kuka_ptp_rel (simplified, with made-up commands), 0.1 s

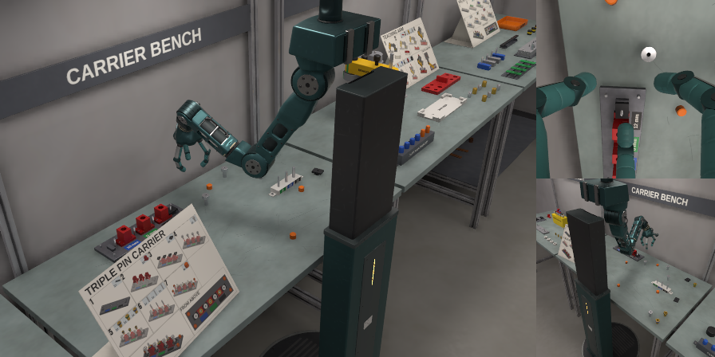R joints -23 24 103 -32 -96 -146, 520 107 173, 3 -7 -100, -91 42 -6, 63, tips 0 -40 153, 34 20 153, -35 20 152. Torso joints 810. Base. Camera -872 1222 1174, 58 -63 -52, -74 -67 -1

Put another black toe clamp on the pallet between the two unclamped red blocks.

PTP_REL {A1 3.57, A2 0.31, A3 -0.19, A4 -0.81, A5 -0.94, A6 1.97}
